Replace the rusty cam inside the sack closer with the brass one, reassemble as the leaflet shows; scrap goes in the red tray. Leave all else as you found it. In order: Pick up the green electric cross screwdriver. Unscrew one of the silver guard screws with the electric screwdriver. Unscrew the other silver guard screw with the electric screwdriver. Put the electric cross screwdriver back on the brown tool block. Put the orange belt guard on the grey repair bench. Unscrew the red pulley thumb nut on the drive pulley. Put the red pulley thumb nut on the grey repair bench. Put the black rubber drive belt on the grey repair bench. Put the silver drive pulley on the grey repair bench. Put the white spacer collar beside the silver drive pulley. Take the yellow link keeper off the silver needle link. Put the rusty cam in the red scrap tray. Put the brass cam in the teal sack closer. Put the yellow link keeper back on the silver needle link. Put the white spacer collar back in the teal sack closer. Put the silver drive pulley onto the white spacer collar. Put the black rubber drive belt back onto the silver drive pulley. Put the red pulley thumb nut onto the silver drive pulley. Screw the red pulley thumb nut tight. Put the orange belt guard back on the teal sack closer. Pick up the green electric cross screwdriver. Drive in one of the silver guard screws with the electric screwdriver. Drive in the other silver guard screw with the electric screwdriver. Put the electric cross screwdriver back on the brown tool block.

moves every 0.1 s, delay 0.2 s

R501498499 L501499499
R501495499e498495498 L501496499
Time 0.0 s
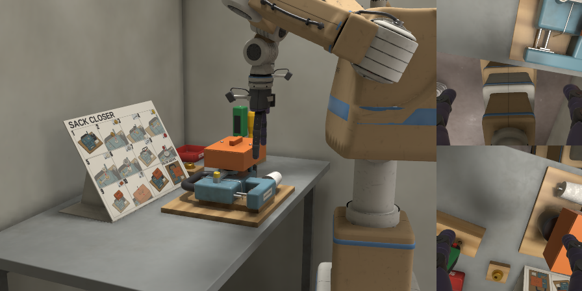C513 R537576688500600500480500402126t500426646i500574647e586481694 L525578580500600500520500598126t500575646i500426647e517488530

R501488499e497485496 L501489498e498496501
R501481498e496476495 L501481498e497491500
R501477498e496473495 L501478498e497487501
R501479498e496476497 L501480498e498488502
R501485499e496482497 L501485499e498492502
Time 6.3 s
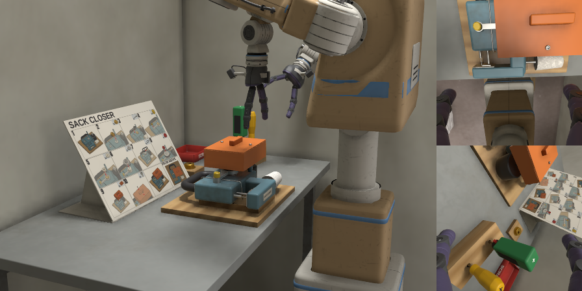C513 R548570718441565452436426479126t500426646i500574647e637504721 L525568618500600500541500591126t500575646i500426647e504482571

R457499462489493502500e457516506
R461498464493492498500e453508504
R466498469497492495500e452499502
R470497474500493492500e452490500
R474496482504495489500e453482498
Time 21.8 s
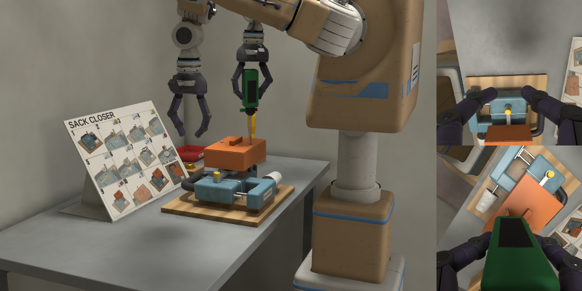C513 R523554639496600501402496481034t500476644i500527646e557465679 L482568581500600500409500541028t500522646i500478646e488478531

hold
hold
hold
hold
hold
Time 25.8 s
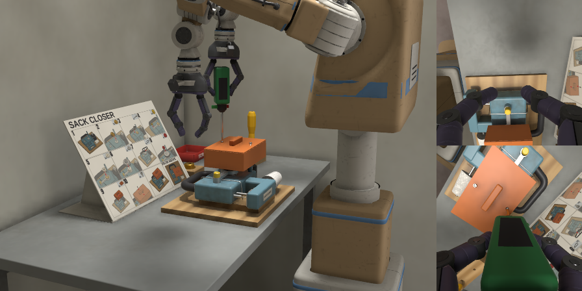C513 R502553649496600500402496481034t500476644i500527646e553468673 L482568581500600500409500541028t500522646i500478646e488478531

R502507500
hold
R502506501500500500500
hold
hold
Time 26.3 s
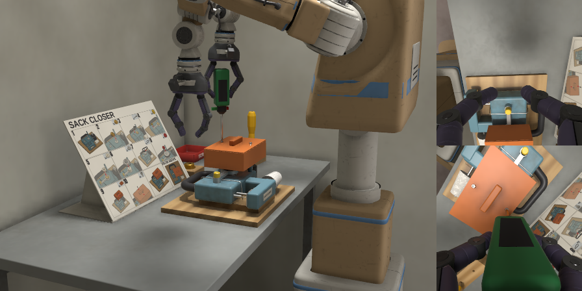C513 R502554648495600500402495481034t500476644i500527646e553469674 L482568581500600500409500541028t500522646i500478646e488478531

hold
hold
hold
hold
hold
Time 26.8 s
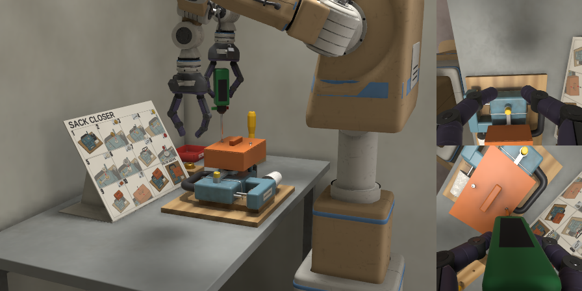C513 R502554649495600500402495481034t500476644i500527646e553469674 L482568581500600500409500541028t500522646i500478646e488478531

hold
hold
hold
hold
R502507501
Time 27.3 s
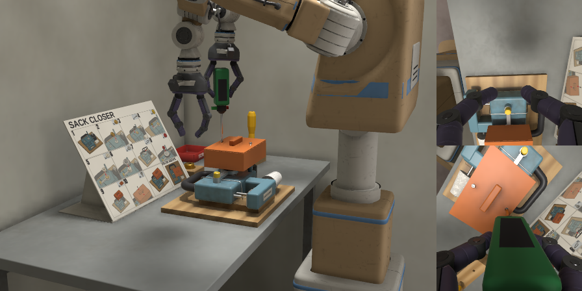C513 R502554649495600500402495481034t500476644i500527646e553469674 L482568581500600500409500541028t500522646i500478646e488478531

hold
hold
hold
hold
R502507500
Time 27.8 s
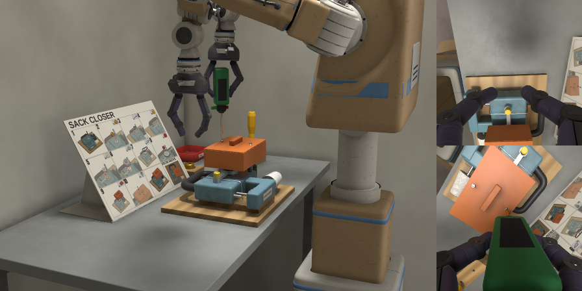C513 R502553649495600500402495481034t500476644i500527646e553469674 L482568581500600500409500541028t500522646i500478646e488478531

hold
hold
hold
hold
hold
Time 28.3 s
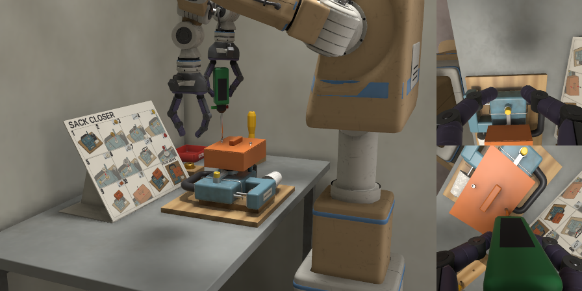C513 R502553648495600500402495481034t500476644i500527646e553468674 L482568581500600500409500541028t500522646i500478646e488478531

hold
R503507501
hold
hold
hold
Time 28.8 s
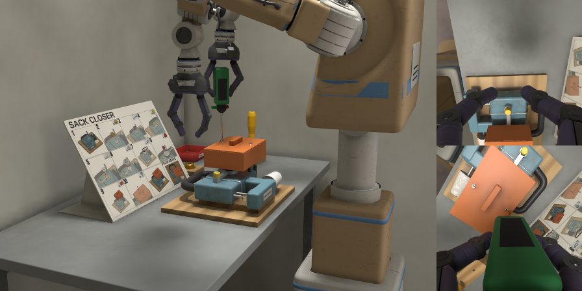C513 R502553648495600500402495481034t500476644i500527646e553468674 L482568581500600500409500541028t500522646i500478646e488478531

hold
hold
R502505501
R502497501
R503488503
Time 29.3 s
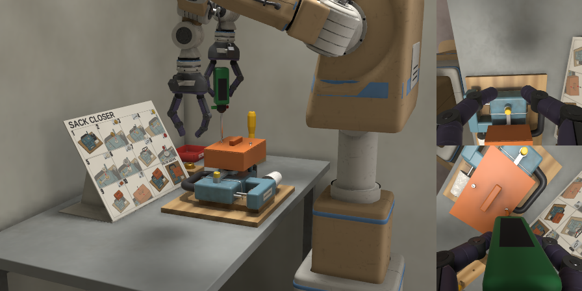C513 R502553648495600500402495481034t500476644i500527646e553468674 L482568581500600500409500541028t500522646i500478646e488478531

R505480514500503500500e510488505
R509477529500506501500e514487514
R512484542500509500500e516492523
R513493549500510500500e515498526
R513496552500510500500e515501527
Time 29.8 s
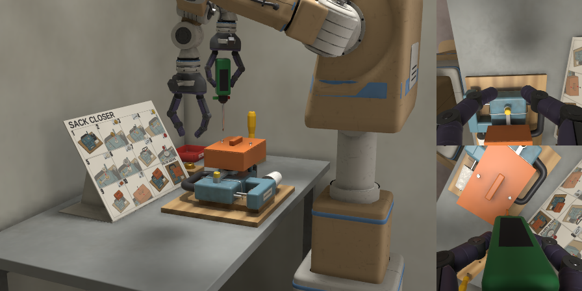C513 R504546657495600500401495487034t500476644i500527646e557464677 L482568581500600500409500541028t500522646i500478646e488478531

R513497552500510500500e515502525
R513497550500510500500e514502521
R513496549501510500500e513503518
R513496551501511500500e511504516
R512497550500511500500e509504513
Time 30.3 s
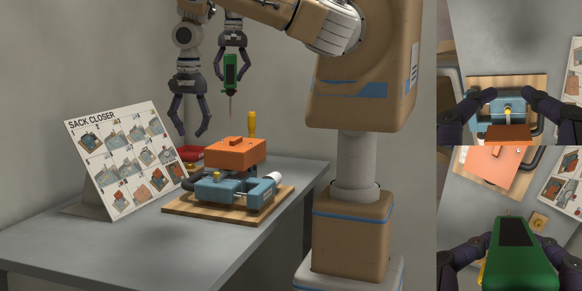C513 R510545685495600501400495506034t500476644i500527646e567464692 L482568581500600500409500541028t500522646i500478646e488478531

R512498550500511500500
R512501549501511500500
R512510547501512500500
R510520541501513500500
R508530531501513500500
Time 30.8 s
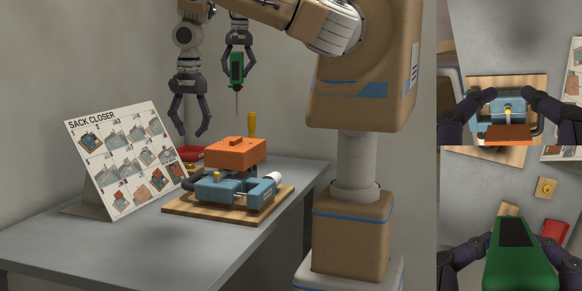C513 R516546713496600501404495527034t500476644i500527646e573466701 L482568581500600500409500541028t500522646i500478646e488478531

R505537519501512500500
R504542510501512500500
R501540502501510501500
R501533499501507501500e495528508
R501521497500504501500
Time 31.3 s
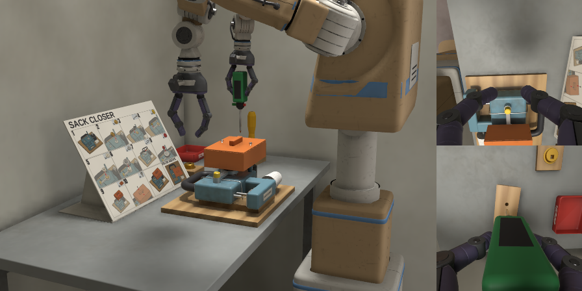C513 R519563726497600502412496546034t500476644i500527646e573478708 L482568581500600500409500541028t500522646i500478646e488478531

R502509498500502500500
hold
hold
hold
hold
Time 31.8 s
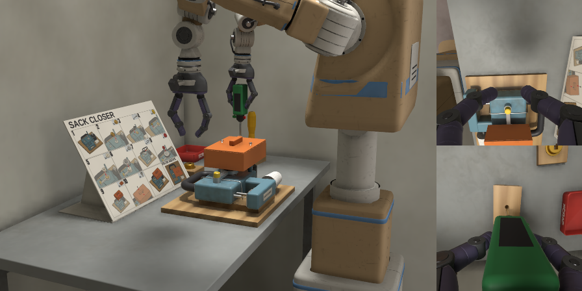C513 R519574727497600503415496553034t500476644i500527646e572487711 L482568581500600500409500541028t500522646i500478646e488478531

hold
R500497496
hold
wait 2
R502502499501500501500
R502507499
